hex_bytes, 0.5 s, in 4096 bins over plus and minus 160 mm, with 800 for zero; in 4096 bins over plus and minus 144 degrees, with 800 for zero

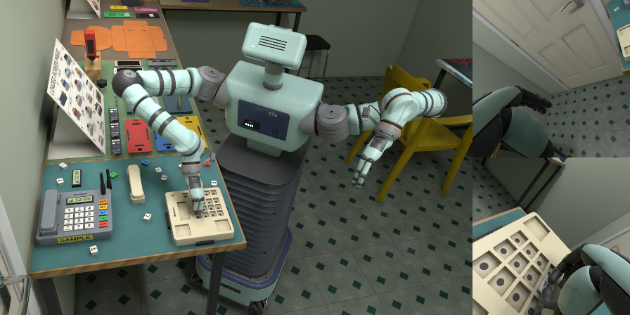R -21 899 882, 0 100 -1, 26 -1 -96, 1, tips 14 28 90, 16 48 90, 5 36 62. L 417 659 827, 0 100 -1, 55 1 83, 81, tips 13 10 103, 18 -89 104, 3 -90 105. Base. Camera 933, 7 61 79, 99 -11 0

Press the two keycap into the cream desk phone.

7F880B7C07FF800803FFF80384C7E28097D27E38018007D27FB7FA804800800800000800800800800800800800800800800800800
